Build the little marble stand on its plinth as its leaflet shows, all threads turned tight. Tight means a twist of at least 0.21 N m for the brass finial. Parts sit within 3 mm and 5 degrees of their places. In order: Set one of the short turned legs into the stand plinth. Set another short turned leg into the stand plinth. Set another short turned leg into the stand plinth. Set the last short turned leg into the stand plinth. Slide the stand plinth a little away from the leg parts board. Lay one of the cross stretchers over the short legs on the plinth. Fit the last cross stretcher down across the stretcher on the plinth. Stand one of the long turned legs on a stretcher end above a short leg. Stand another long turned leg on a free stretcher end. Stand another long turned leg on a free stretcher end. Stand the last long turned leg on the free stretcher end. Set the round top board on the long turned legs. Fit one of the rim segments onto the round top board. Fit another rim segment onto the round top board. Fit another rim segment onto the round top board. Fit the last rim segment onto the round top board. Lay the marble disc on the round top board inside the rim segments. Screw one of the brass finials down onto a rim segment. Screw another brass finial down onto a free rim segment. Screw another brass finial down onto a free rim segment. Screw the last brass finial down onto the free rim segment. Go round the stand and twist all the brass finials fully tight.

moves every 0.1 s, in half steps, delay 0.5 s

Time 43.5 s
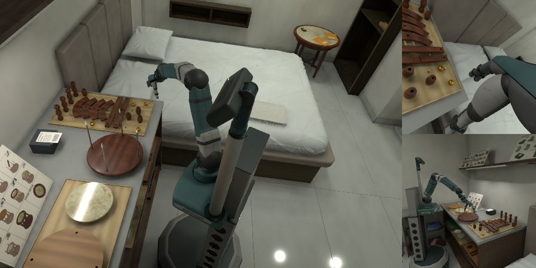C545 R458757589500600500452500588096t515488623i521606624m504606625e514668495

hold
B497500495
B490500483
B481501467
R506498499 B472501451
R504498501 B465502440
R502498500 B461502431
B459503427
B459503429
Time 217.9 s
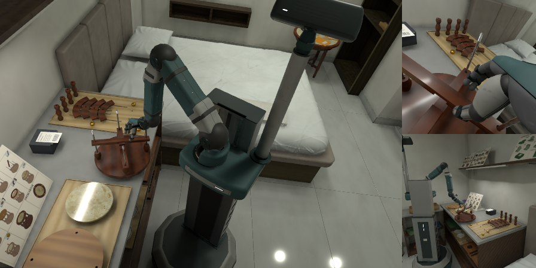C545 R436771510466593485460500592043t515518624i524576626m506577626e481637482

R500522500
R502512500
hold
hold
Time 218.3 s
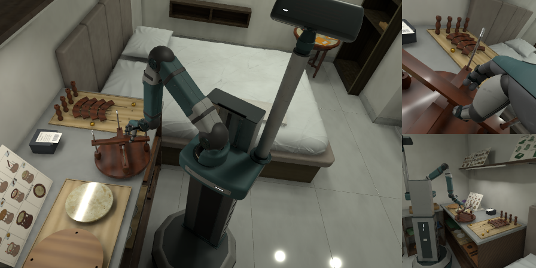C545 R436777510466593485460500592043t515518624i524576626m506577626e478642484

Rt500507500i500494500m500494500
hold
Ri500493500m500494500
Rt500505500i500493500m500494500
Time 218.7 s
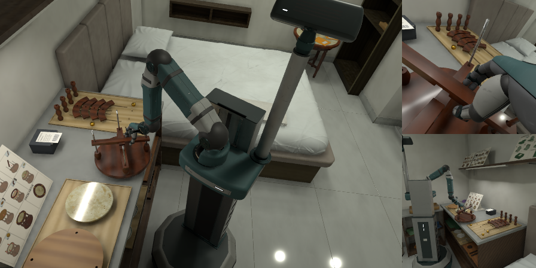C545 R436780510466593485460500592043t515518624i524576626m506577626e477645485

Rt500504500i500493500m500494500
Rt500499500i500498499m500494500
Rm500494500
Rt501508498i499493498m500497498
Rt502520495i499487497m500493496
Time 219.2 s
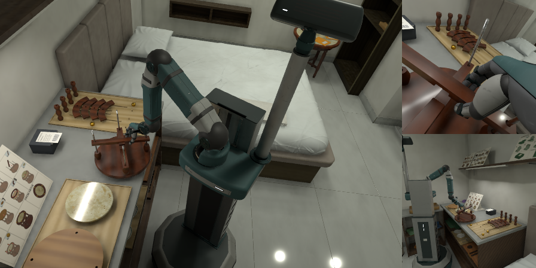C545 R436780510466593485460500592031t515524624i524570626m506570626e477645485

Rt503530490i498482495m499488494
Rt503531489i498482495m499486494
R500500498
hold
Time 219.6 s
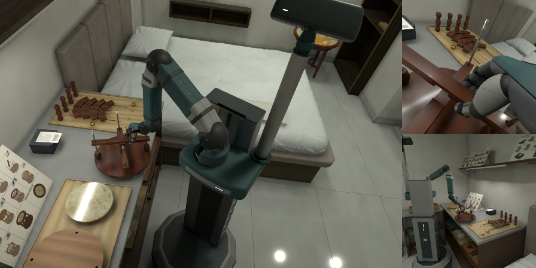C545 R436780510466593485460500592027t515525624i524567626m507566626e477645485

Ri497482494
Rt502529489
R500500498500500500500
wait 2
R500498498
R500496498
R500494498
R500492498
R500490498
R500490498
R500488498
R500486498
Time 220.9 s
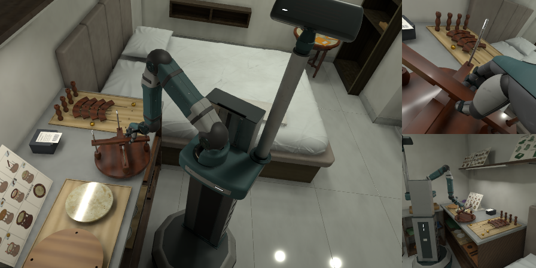C545 R436779510466593485460500592024t515527624i524567626m506565625e477645485

R500484498
R502498500500500500500
R500500500
R500498498
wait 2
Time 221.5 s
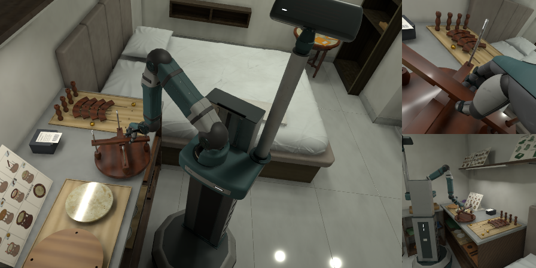C545 R436779510466593485460500592024t515527624i524567626m506565625e477644485

hold
R500496498506496503500
R499496496511494507500
R499494496513494508500
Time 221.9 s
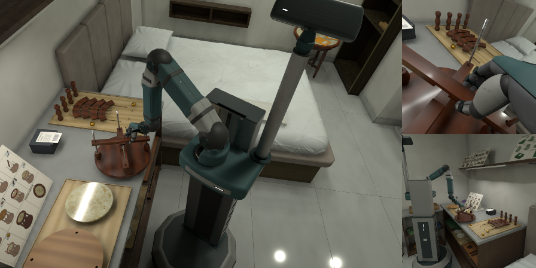C545 R436779510466593485460501592024t515527624i524567626m506565625e477644485

R499494496512496511500
R499494496512498513500
R501492496512498513500
R501492496512498513500
R501492496512498513500
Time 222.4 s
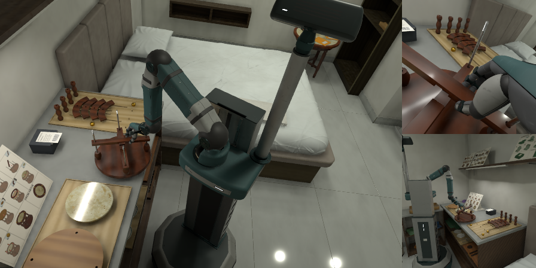C545 R436779510463592489458494591024t516527624i524567626m506565625e476646486

hold
hold
hold
R498492498495500495500
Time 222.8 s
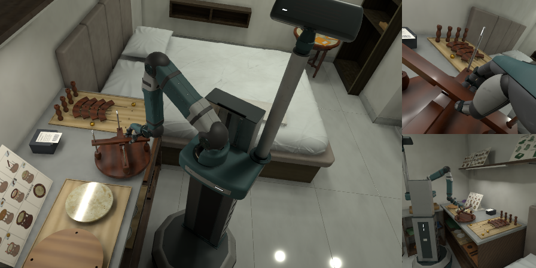C545 R436779510456590496458484589024t516526624i524567626m506564625e475649487

R498492500488500487500t500530489i498481494m500488495
R496490501486500484500
R496490501483500482500
R496492501483500480500
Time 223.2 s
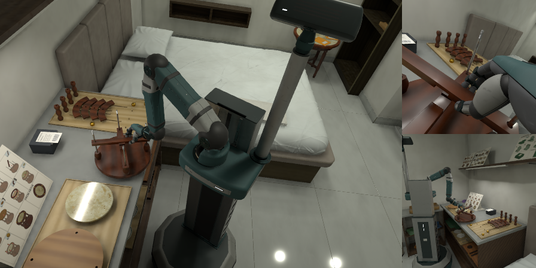C545 R436779510454589498459481589025t516526624i524567626m506564625e474651488

R496492503483500480500
R496492501483498478500
R496492501483498478500
R496492499485496480500
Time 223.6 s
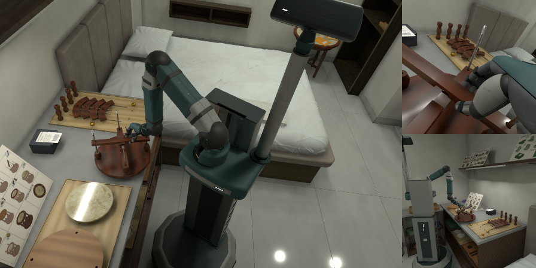C545 R436779510465593487458497591024t515526624i524567626m507565625e477645485

R496494499487496482500
R498494498492496487500
hold
R499496496
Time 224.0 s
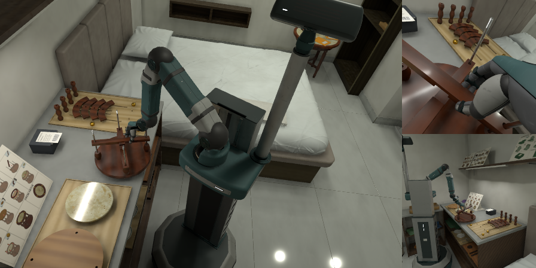C545 R436778510477595477458512590024t514526624i524566626m507565626e479641484

hold
R502500500500500500500
hold
R500498498
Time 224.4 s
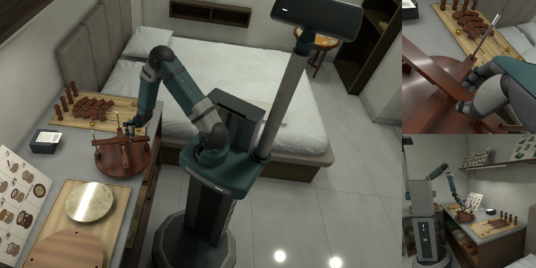C545 R436778510486595472458520589024t514526624i525566626m507565626e480639483

hold
R500500500500500500500
hold
Rt502531489i497484495
hold
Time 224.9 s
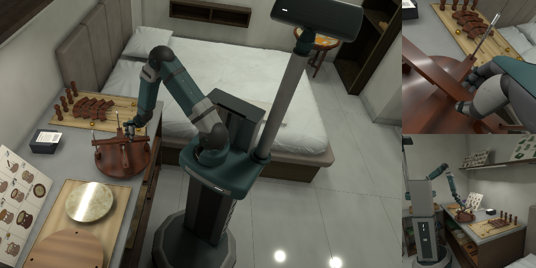C545 R436778510485595472459519589024t515526624i525566626m507565625e480640483

Rt502529490
Rt501515496i499492498m499494497
Rt500499500i501500500m500501500
Rt500498500i500502500m500503500
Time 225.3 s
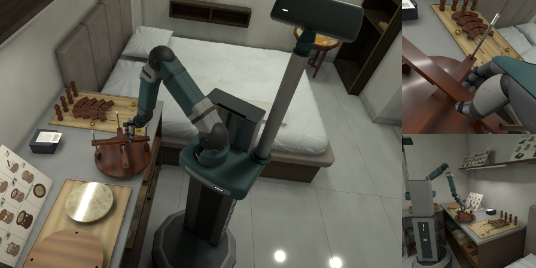C545 R436778511484595472459519589025t515526625i525566626m507565625e480640483

Rt500496500i500505500m500505500
hold
Rm500503500
Rt500500499
Rt500502500i499500500
R500502498498504502500
R499508496497510506500t500502500i499499500
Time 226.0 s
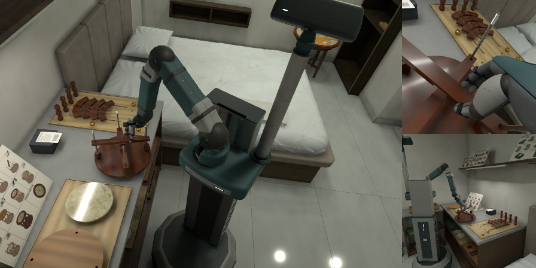C545 R436778511485595472459519589033t515521625i525570626m507569625e480640484

R501510494499510508500
R501506496501506508500
R502502498503502504500
hold
hold
